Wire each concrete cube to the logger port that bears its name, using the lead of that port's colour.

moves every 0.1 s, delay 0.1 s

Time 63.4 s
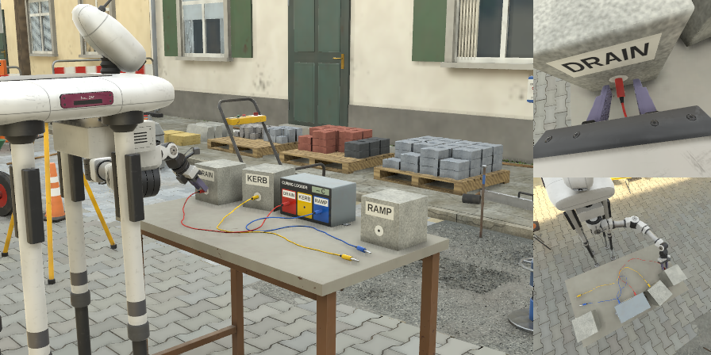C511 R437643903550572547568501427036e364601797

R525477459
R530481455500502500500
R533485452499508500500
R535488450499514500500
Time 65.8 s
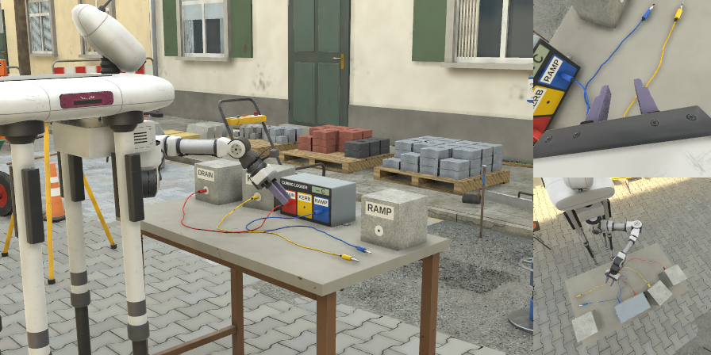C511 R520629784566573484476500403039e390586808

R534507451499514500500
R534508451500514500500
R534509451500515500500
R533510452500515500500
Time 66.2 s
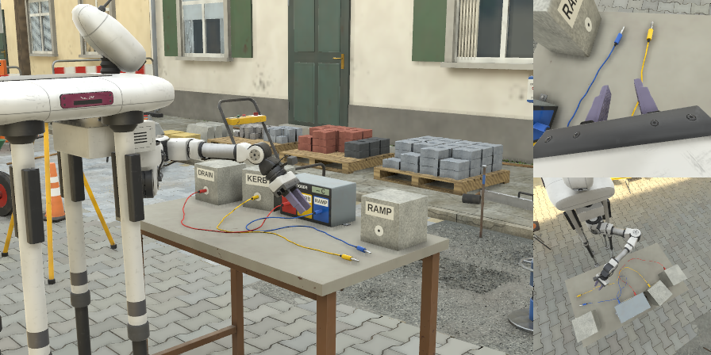C511 R534632764561573470457500410039e410588811

R533513452500514500500
R533515453500511500500
R533518454500507500500
R531521457
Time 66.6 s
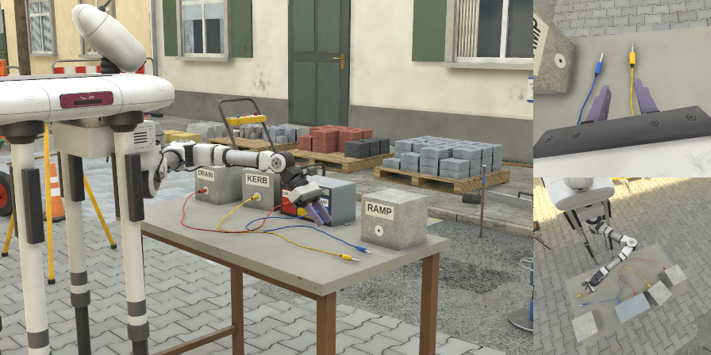C511 R548637744555574460441499419039e432592809

R528526462
R524529468
R516527479
R508520489
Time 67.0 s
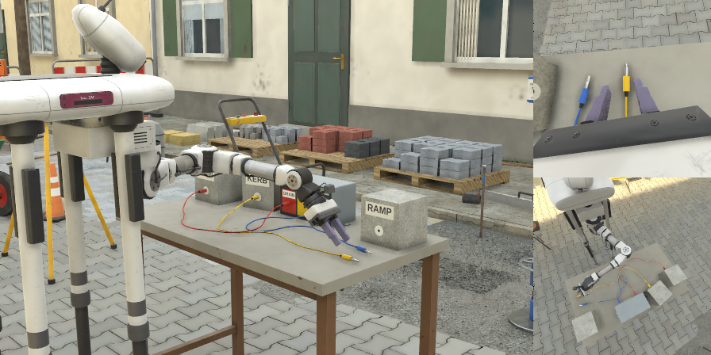C511 R559648729554574459440499420039e450595802

R503510497
hold
R500500500
hold
R500501500
R501504500500501499500
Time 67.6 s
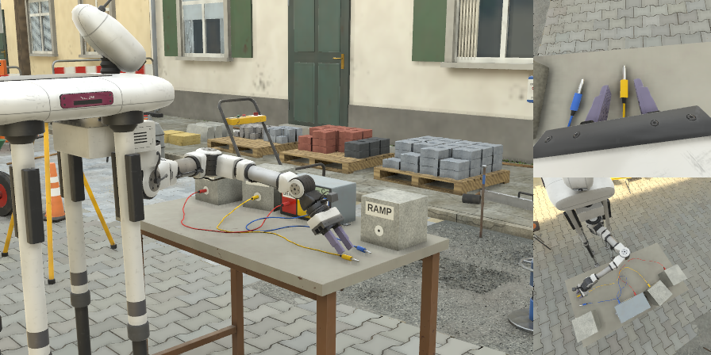C511 R560652728554573459440500420039e453598801

R503508499
R503511499500501500500
R501512499500501500460
R500510500
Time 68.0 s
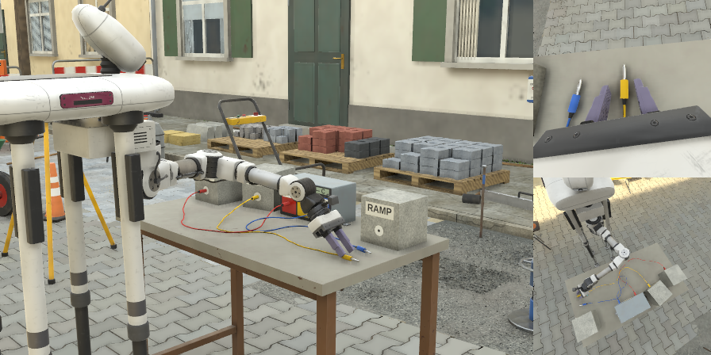C511 R561655727554573459439500421039e454600800

R500506500
hold
R501502501
hold
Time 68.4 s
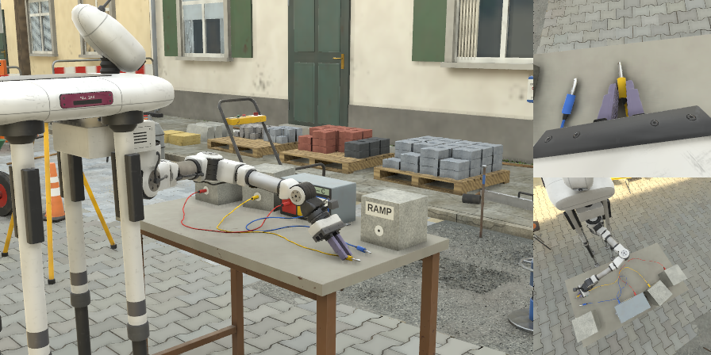C511 R561657727554573458439500421013e454602800

hold
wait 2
R500495502500499500500
R499488504500497500500
R497481509500492500500
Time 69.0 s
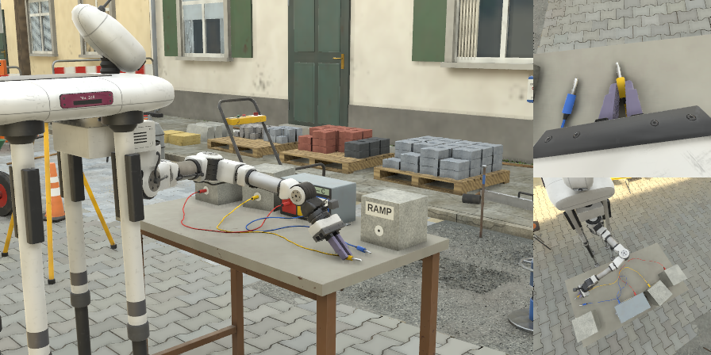C511 R561657728554573458439500421012e453601800

R494480515500487500500
R491479524500483500500
R488479531500482500500
R484480539500481501500
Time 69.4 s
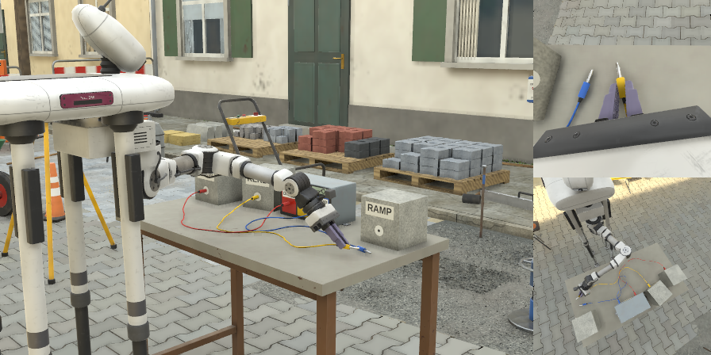C511 R559649734560573468453500412012e449595803

R482481544500481501500
R480483548500482500500
R479485550500482500500e464487509
R478488551500482500500
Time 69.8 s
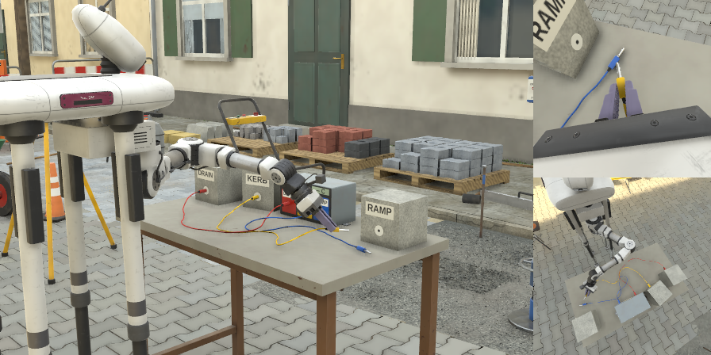C511 R551641751566573485478500403012e436590807

R478489552500483500500
R478492552500484500500
R478493553500484500500
R478495552500483500500
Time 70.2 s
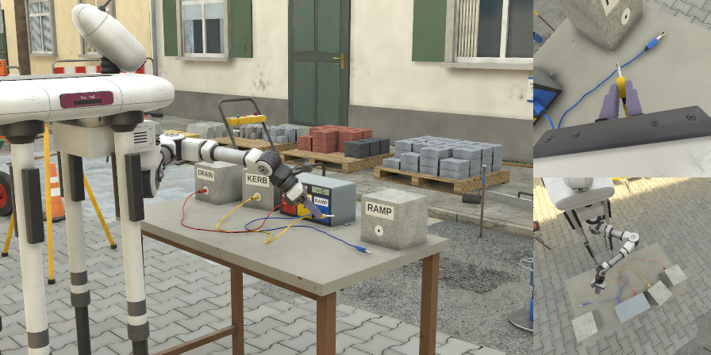C511 R542636772568573501502500400012e421587810

R478497553501483500500e472494500
R478500554501482501500
R478501554500482501500
R480504552500482500500
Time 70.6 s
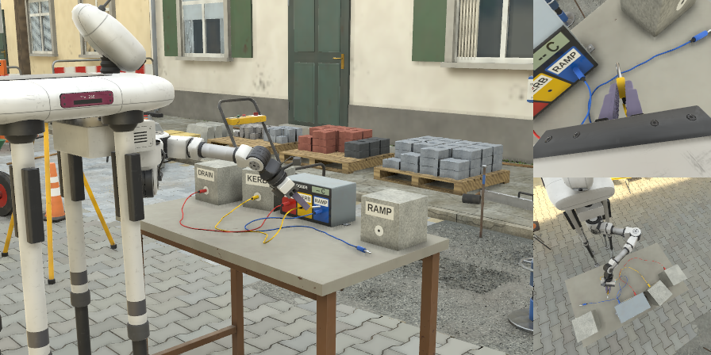C511 R533635794566573518526500403012e409585810

R482507549500481500500
R485511544500481500500
R487514539500481500500
R491516532501482500500
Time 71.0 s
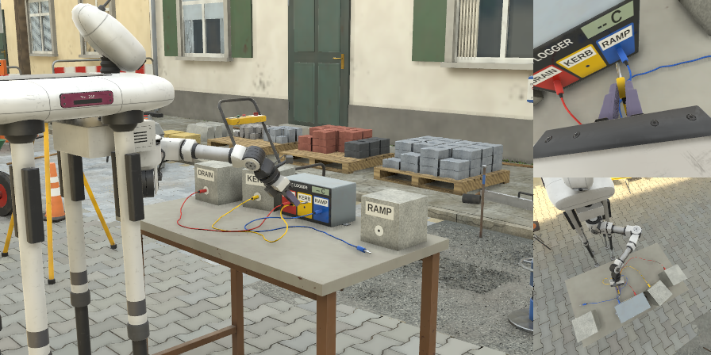C511 R526638814559573534550500413012e402587810

R495516524501484500500
R499516516500489500500e510506501
R500515510
R501509504
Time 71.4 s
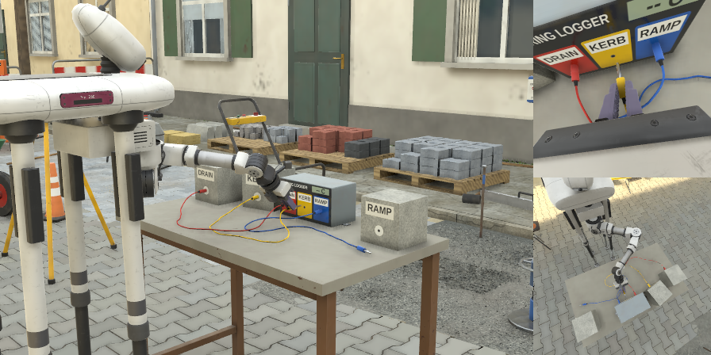C511 R523644825550573546568500426012e405591811

R500504501500500500500
hold
hold
R503499503
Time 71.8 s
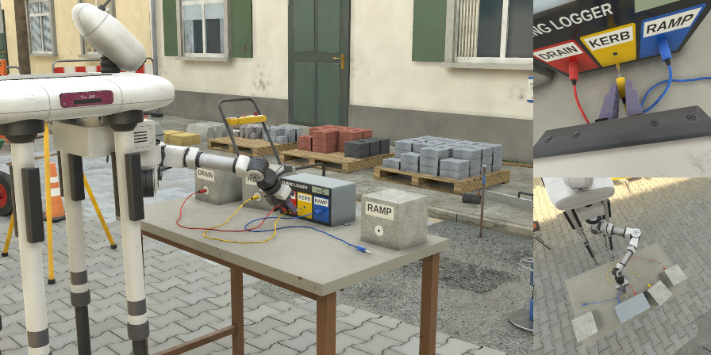C511 R523647826550573547569500427012e405592811

R506499507501500500500
R507499508
R507499507
R507499506
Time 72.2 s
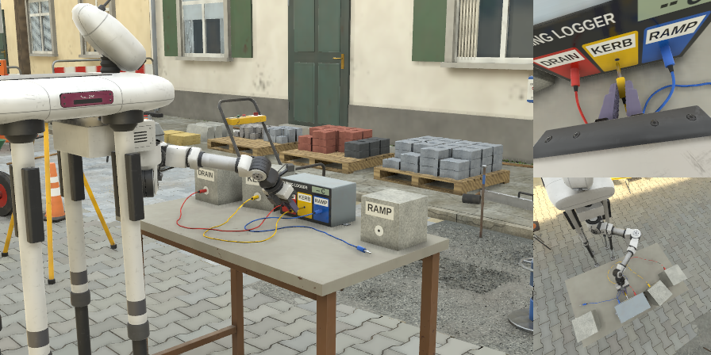C511 R525647828550573547569501427012e407592811

R506500505
R504500503
hold
hold
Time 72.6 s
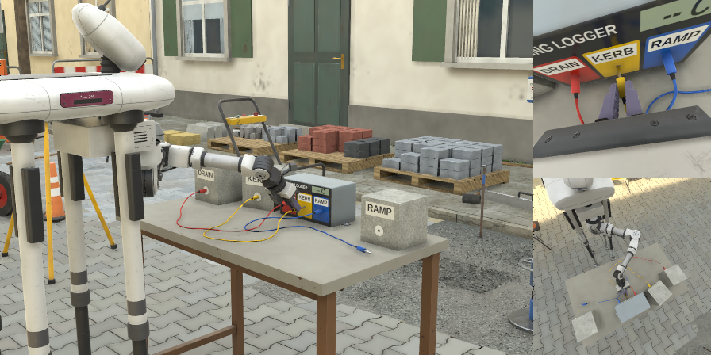C511 R527646830550573547568500427012e409593811

hold
R503500504
R507500507
R509500509
R510500510
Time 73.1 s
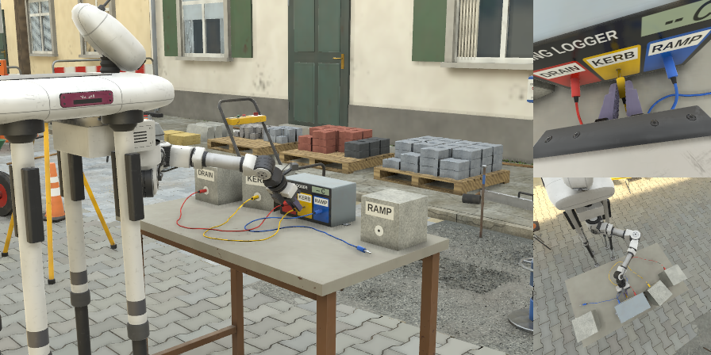C511 R529646832549573547568500427012e410593811

R510500509
R511500511
R511500512
R510500510
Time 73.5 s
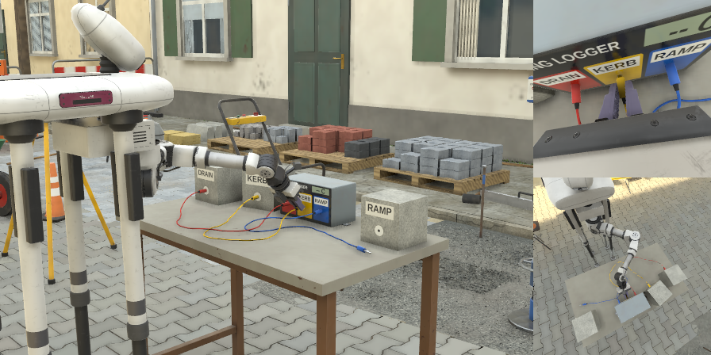C511 R531646833549574546568501427012e412593811

R508500508
hold
hold
R503500503
R499500500
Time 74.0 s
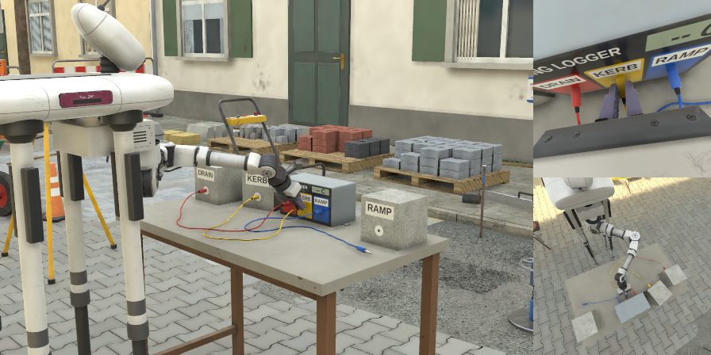C511 R531646834549574546568501427012e413593811

R499500499
hold
hold
R499499499500499499524
hold
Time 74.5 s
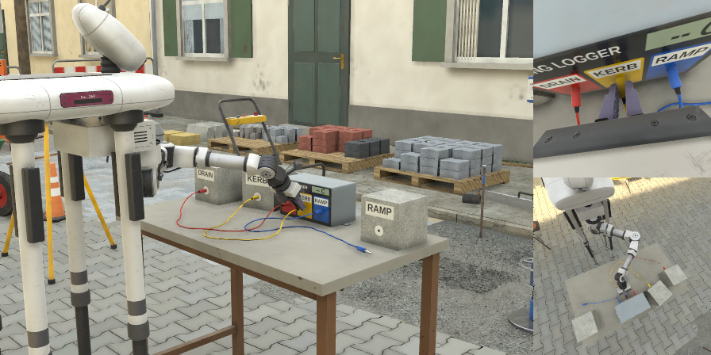C511 R531647834550573547568500427012e413593811

hold
hold
R500501500500500500500
hold
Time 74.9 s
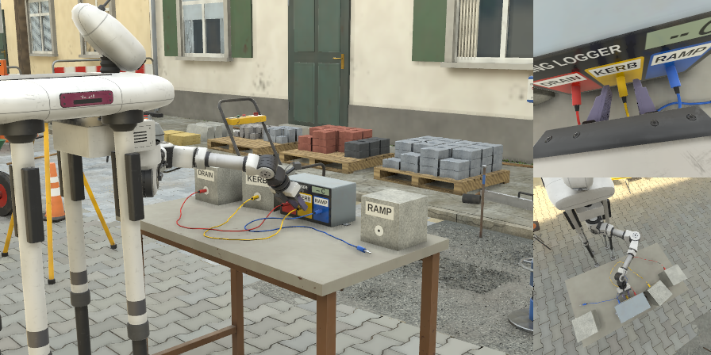C511 R531646834550573547569500427036e412593811

hold
hold
R500493499500501500500
R500486496500502500500
R502479490500507500500
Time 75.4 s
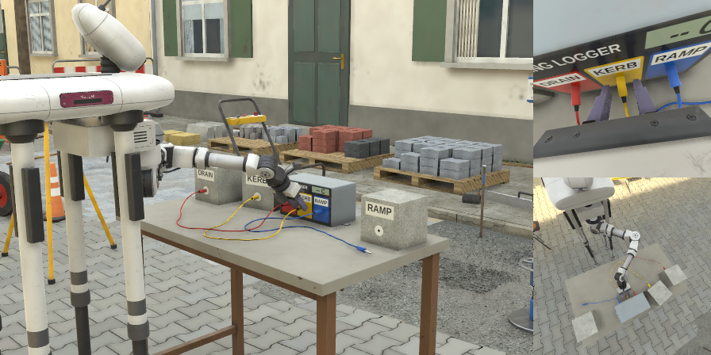C511 R531646834550573547568500427036e412593811

R505476483501513500500e494482499
R509475476501518500500e493483499
R513476469500519500500e498487499
R517479462500519500500e504490499
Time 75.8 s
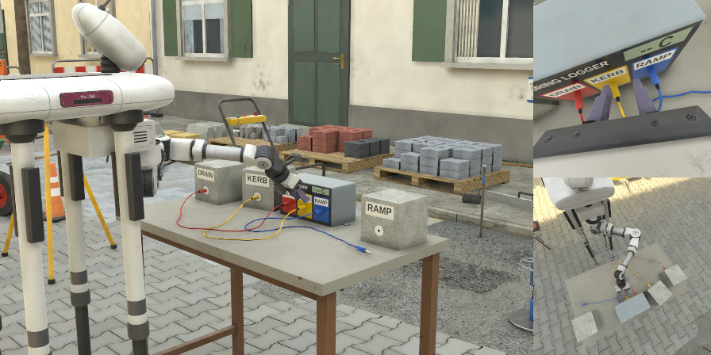C511 R533637827557572539556501417036e410587811

R520482458500519500500e510492499
R524485454500520500500e516494499
R525489451500520500503e520497499
R527493448500520499500e522500499
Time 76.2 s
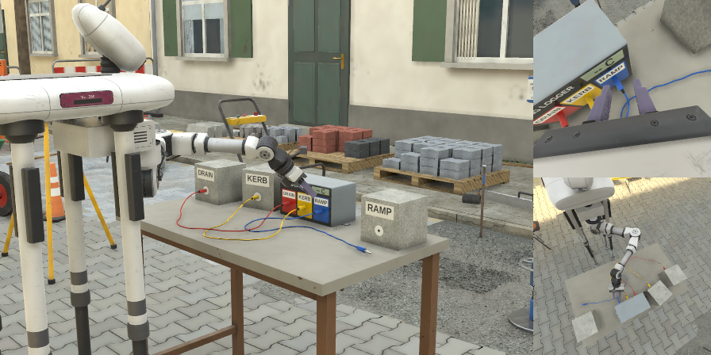C511 R541629811565573522531501405036e413584810

R527496448499519499500
R527500448499519500500
R527504448500519500500
R527508448500519499500
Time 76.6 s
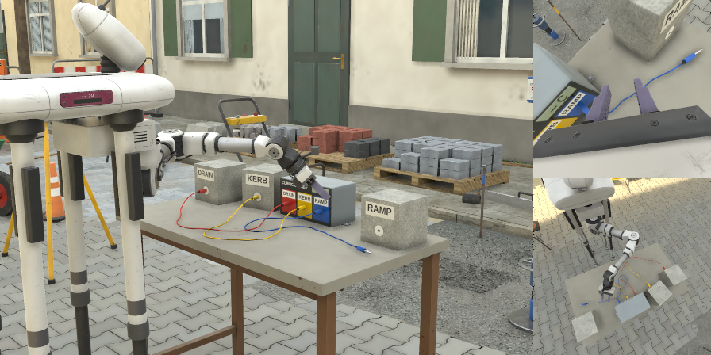C511 R552627790569572503504500400039e424584810

R527511449500519499500
R525516452500519500500
R523520455500519500500
R520526459500519499500
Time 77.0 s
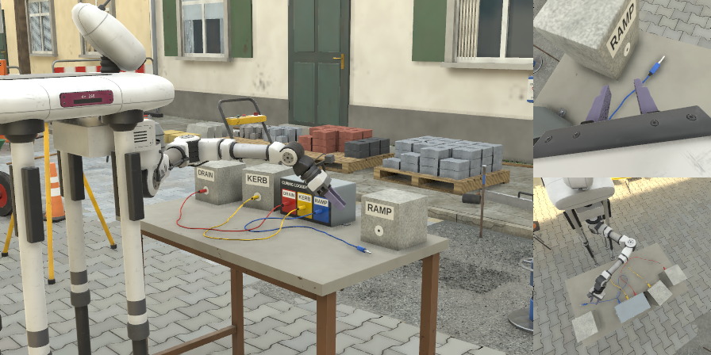C511 R563631769568572485477501403039e438589807

R518529464500519499500
R514532471499518500500
R511533477499515500500
R507528486500510500500
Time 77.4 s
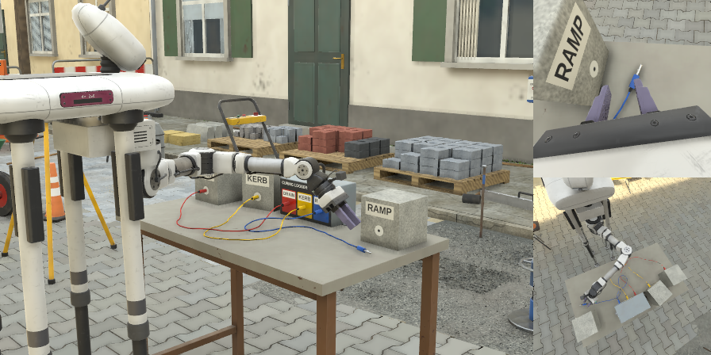C511 R570643754561572467452500412039e449599803

R503520492
R501510498
hold
hold
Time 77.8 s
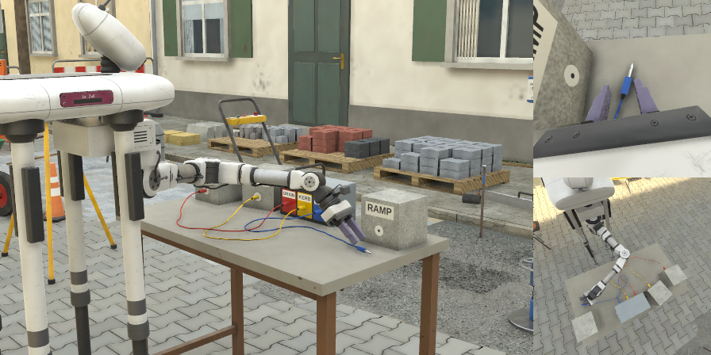C511 R572652749558572461445500417039e452606800

hold
R502503497500502500507
R505507494500503500500
R505511494
R503513497500501500461
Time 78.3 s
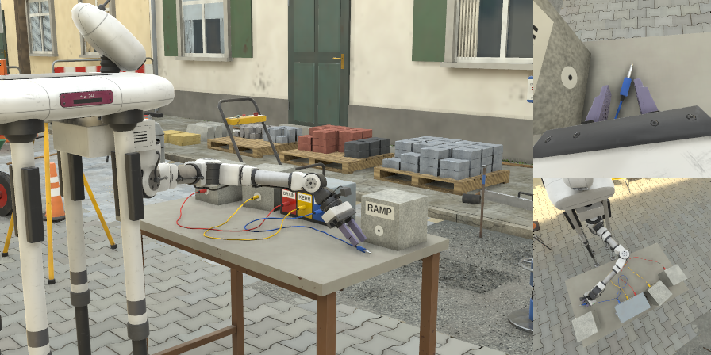C511 R573653748557572460443500418039e454607799

R501511499
R501507500
R501503500
R500501500
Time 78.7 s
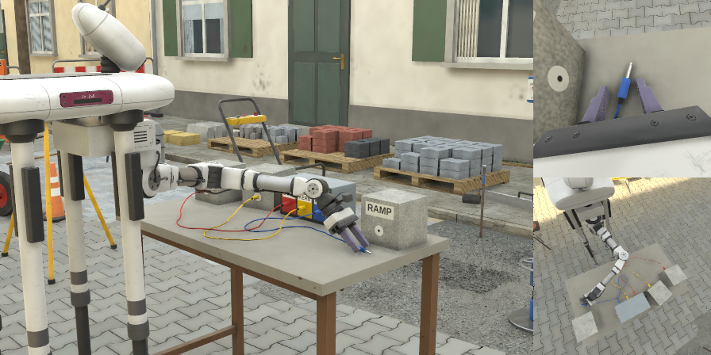C511 R574657747557572460442500418045e455609798

hold
hold
hold
hold
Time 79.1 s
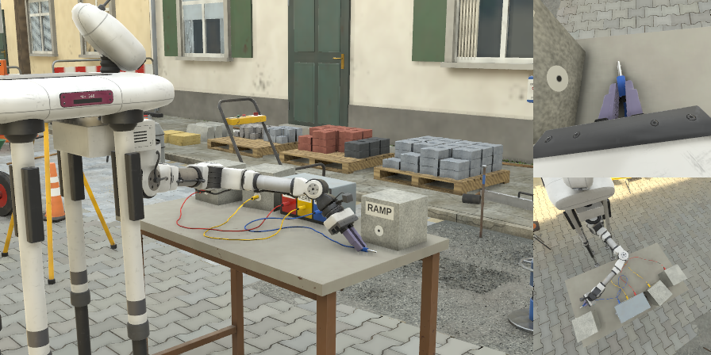C511 R574657747557571459442500418012e455609798

R500497500500498500500
R501494500500495500500
R501490500500491499500
R501490500500487499500
R501490501500483500500
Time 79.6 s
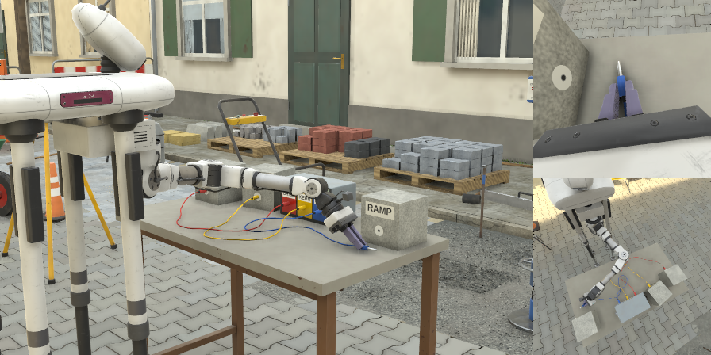C511 R574655747560571463448500415012e454607799

R500491500500482501500
R500491498500481500500
R500492498500481500500
R501493498500481500500
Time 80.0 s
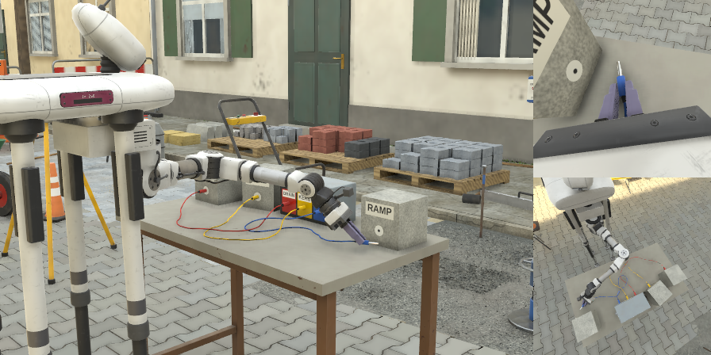C511 R574652748567571479470500405012e455600800

R501493499500480500500
R500494498499480500500
R500494499499480500500
R500495499500481500500
